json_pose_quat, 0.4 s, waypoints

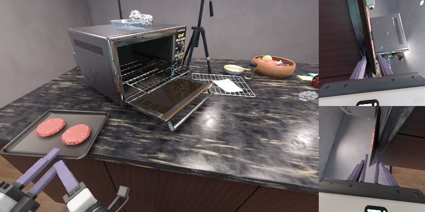R 326 343 11, 51 86 0, 0 0 -100, 56. L 370 399 10, 99 -11 0, 0 0 100, 42. Camera 156 14 428, 79 13 -59, 16 -99 0
{"right": {"position": [0.326, 0.343, 0.011], "rotation": [0.681, -0.682, 0.188, -0.189], "gripper": 0.056}, "left": {"position": [0.370, 0.399, 0.010], "rotation": [0.525, 0.527, 0.472, 0.473], "gripper": 0.042}}

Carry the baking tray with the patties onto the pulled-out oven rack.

{"right": {"position": [0.332, 0.343, 0.011], "gripper": 0.051}, "left": {"position": [0.370, 0.407, 0.010], "rotation": [0.529, 0.531, 0.467, 0.469]}}
